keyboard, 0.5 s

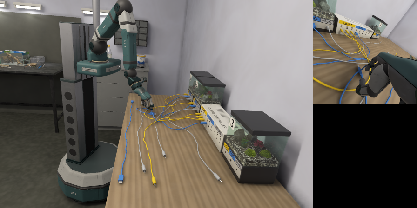R -12 460 1121, 23 97 7, 53 -6 -85, 15, tips 17 25 107, 17 68 107, 7 43 74. Base. Camera 491, 3 35 94, 100 -8 0

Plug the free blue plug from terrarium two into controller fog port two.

> a4 f2 w2 i10 e21 l20
